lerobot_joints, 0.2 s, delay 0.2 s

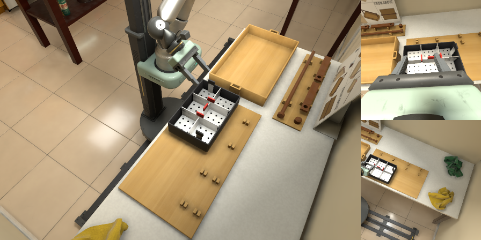R joints -60 28 -135 136 -101 -74 -110, 347 -223 191, 81 0 -58, 0 -100 1, 70. Torso joints 420. Base. Camera 642 -803 851, -31 47 -83, 83 55 0
{"j1.pos": -59.7, "j2.pos": 27.7, "j3.pos": -135.1, "j4.pos": 136.5, "j5.pos": -101.4, "j6.pos": -74.4, "j7.pos": -109.7, "grip.pos": 63, "t1.pos": 419.6, "forward.pos": 0.0, "left.pos": 0.0, "turn_left.pos": 0.0}

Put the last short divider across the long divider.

{"done": true}
